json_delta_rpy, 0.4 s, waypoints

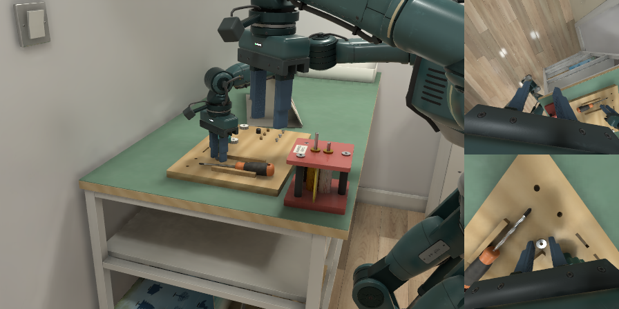R 607 -116 832, 0 -1 -100, 77 -63 1, 29. L 423 345 1105, 0 -1 -100, 69 -73 0, 46. Base. Camera 351 989 1310, 18 -90 -39, -98 -20 1

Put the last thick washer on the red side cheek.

{"right": {"grip": 0.10}, "left": {"position": {"x": 0.3, "y": 0.0, "z": -0.3}}, "base": {"forward": 0.0, "left": 0.1, "turn_left": 0.0}}
